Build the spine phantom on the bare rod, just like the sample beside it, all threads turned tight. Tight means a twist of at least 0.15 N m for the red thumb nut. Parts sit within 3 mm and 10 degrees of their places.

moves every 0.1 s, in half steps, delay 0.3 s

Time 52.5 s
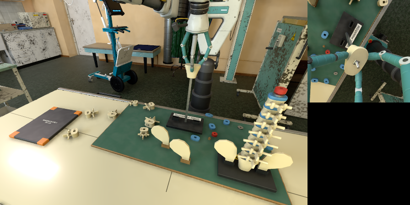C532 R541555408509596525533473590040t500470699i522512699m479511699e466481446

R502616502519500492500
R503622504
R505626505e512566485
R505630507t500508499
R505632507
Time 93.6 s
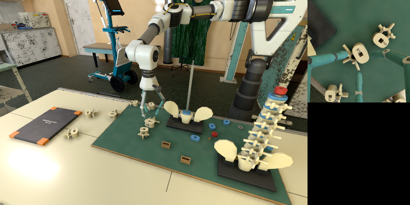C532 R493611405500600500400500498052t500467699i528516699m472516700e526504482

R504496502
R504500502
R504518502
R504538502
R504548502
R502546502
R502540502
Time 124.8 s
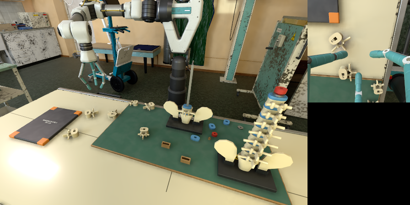C532 R415591447501600501570499571054t500466699i529517700m471516699e401496531

R514516484506492499500
R531534461513482496500
R557560428525462491500
R574578404534446486500
R586590394541436481500
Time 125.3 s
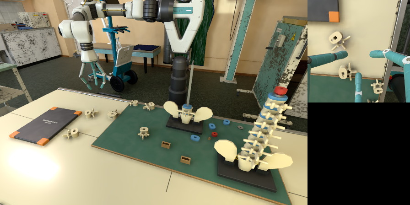C532 R417592446501600502569498573054t500466699i529517700m471516699e400496526

R590594392541436477500
R580582409535446476500
R565562429525458479500
R541536459514474486500
R521516480
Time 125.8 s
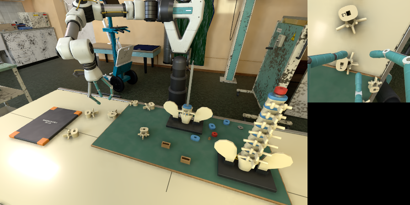C532 R433610427507594532532468589054t500466699i529517700m471516699e409502483

hold
hold
hold
hold
hold
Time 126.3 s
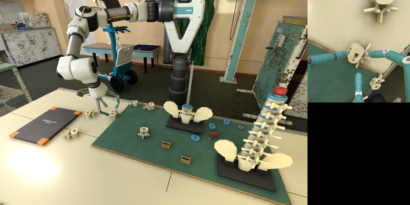C532 R438615422509592539520460590054t500466699i529517700m471516699e415508472

R502496502
R500496502
hold
hold
R502498502
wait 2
R507516511e502506496
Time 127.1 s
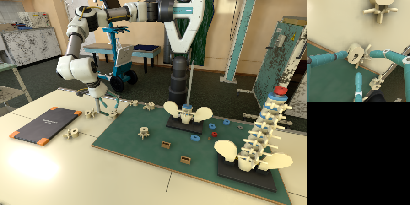C532 R437615422509592539520460590054t500466699i529517700m471516699e415507473

R510534517500502500500
R512546520
R510544515500504500500
R507538511
R505534507
R503522504
R504512502
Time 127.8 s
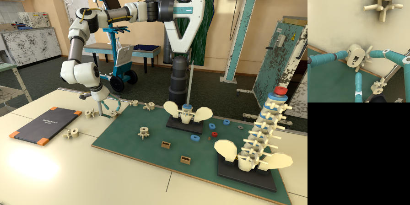C532 R439622425510592539521460589054t500466699i529517700m471516699e415511473

hold
Rt500502500i497498500m502499500
Rt500504500i495497500m504498500
hold
Rt500504500i495497500m504498500
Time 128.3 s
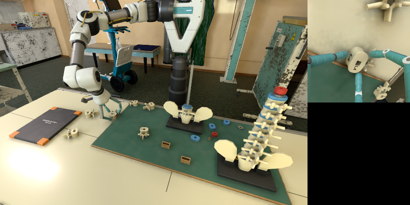C532 R439626425510592538522460589052t500468699i528516700m471516699e416512472

Rt500504501i495497500m504498501
Rt500499500i499500499m504498500
Rt500501500i496497499m503498499
Rt500506498i491494497m508495497
Rt500511497i485491496m512493496
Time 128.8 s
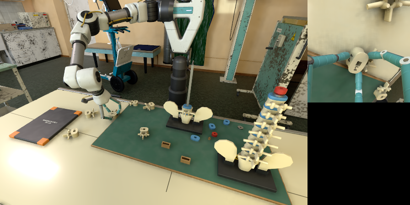C532 R439626426510592538521460589043t500472700i524514700m476514700e416512472

Rt500512497m512492496
hold
Ri488491496
hold
hold
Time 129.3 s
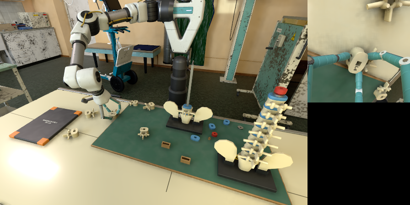C532 R439626426510592538521460589040t500473699i522513699m478513699e416512472

R502472500498496500500
R506446499496490498500
R519412496489468493500
R535390494482446486500
R554378488476428481500
R568376484474418481500e482438528
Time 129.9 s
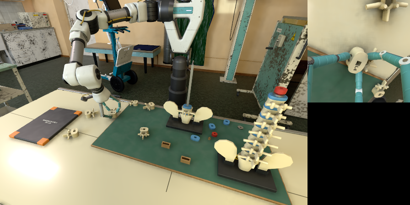C532 R439620425509592537516462591039t500473699i522513699m478513699e414509474

R583380482474412481500e492440513
R591382477474410485500
R598386476475408487500
R604388474475408489500i488490496m511491497
R606390473477408493500
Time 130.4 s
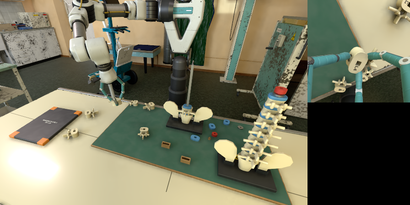C532 R452597421504597523461480590039t500473699i522513699m478513699e411496479

R610390471476408495500
R617390470478408499500e533446458
R620392470480408502500e542440451
R624394471481408506500
R626394471481408508500
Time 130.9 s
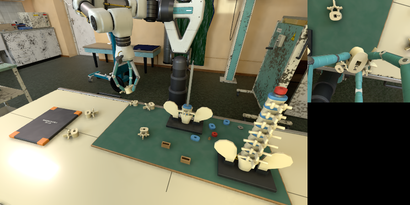C532 R475573413498600506410496544039t500473699i522512699m478513699e415486473

R630398472483408510500
R630400474482408512500
R632406478484408516500e584438440
R633414482485408520500e587436444
R630424488485408524500i488490496m510491496
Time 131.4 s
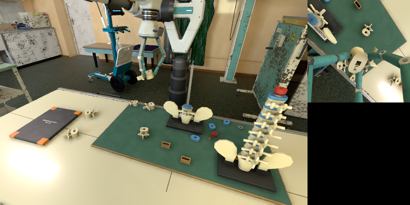C532 R498554407494599491401493487039t500473699i522512699m478513699e428473460

R628434494487410527500
R619446500486412529500
R610456507488416529500
R589470511491428527500
R569480511493442521500
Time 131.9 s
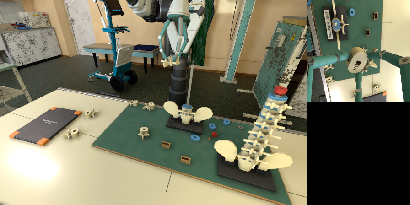C532 R523539403488596475430474433039t500472699i522512699m478512699e448461449

R541490507496464514500
Rt500511497i489491496m509491497
hold
hold
hold
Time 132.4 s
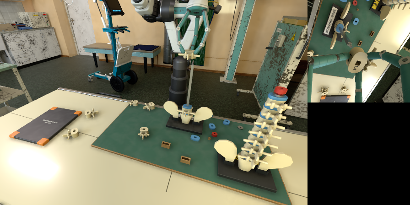C532 R536535404486593466464463414039t500472699i522512699m478512699e460456445

hold
hold
R504498500
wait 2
R517504506
R529510510502500498500
R531518510
R523520507
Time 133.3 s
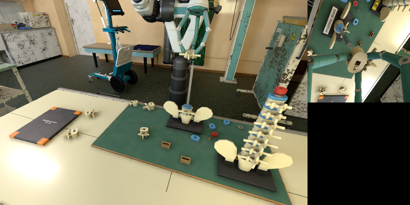C532 R536535404486593466464463414039t500472699i522512699m478512699e460456445

R512524503502500500500
R506528503i490491497m509492497e503508494
R504530502
R504530502
R504530502
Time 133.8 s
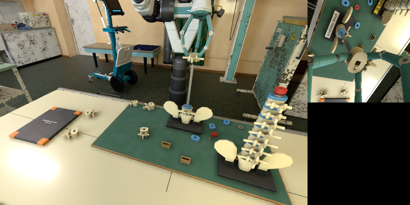C532 R540540405486594467464465414039t500472699i522512699m478512699e463458442

R504528502
hold
R502510500
hold
hold
